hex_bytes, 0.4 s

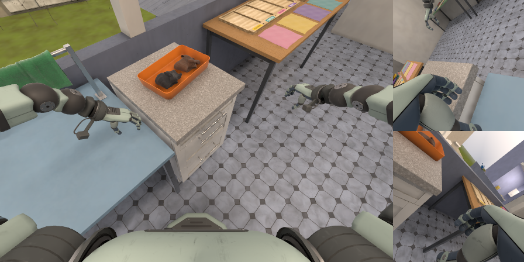R 396 512 476, -7 98 18, -22 -19 96, 50, tips 13 10 105, 17 71 105, 3 73 105, -11 73 102. L -254 515 335, 0 100 0, -93 0 -35, 56, tips 12 -5 104, 18 -74 105, 3 -73 105, -11 -74 102. Base. Head 0 57. Camera 1477, 0 84 54, 100 0 0

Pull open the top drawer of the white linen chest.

B4A79995E60786C6AD8E27FF84E7FE8007D17FF8017D58018007CA8018008008008008008004E5800800800800800800800800800800800800800800800800800
